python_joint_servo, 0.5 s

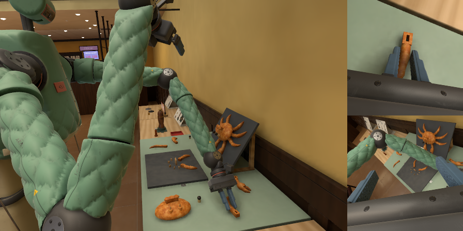R joints 42 43 0 134 -83 86 21, 586 -232 1519, 36 82 -45, 79 -52 -32, 110. L joints 85 2 -136 73 11 6 -98, 812 -234 882, 15 -69 -71, -98 -21 0, 21. Torso joints 910. Camera 527 -973 1469, 9 97 -24, 99 -11 -6
right.servo_j([0.726, 0.748, 0.006, 2.331, -1.451, 1.502, 0.361])
right.gripper.move(0.110)
left.servo_j([1.484, 0.032, -2.367, 1.271, 0.198, 0.105, -1.705])
left.gripper.move(0.021)
torso.move(0.910)

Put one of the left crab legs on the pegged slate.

right.servo_j([0.728, 0.748, 0.003, 2.332, -1.453, 1.502, 0.363])
left.servo_j([1.591, 0.134, -2.361, 1.465, 0.178, 0.056, -1.675])
left.gripper.move(0.018)
